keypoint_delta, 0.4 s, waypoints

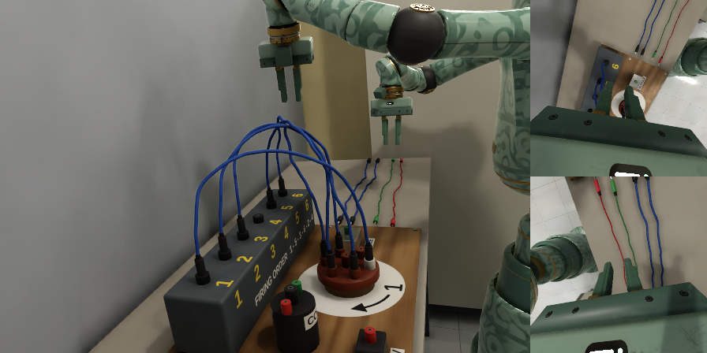R 331 291 1162, -10 97 -20, -91 -1 42, 21. L 46 97 927, 0 98 20, 97 4 -23, 21. Base. Camera 1266, -4 29 96, 99 14 0

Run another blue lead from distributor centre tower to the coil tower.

R460536607552500593535500599 L565630621483499398467499408 B500500500
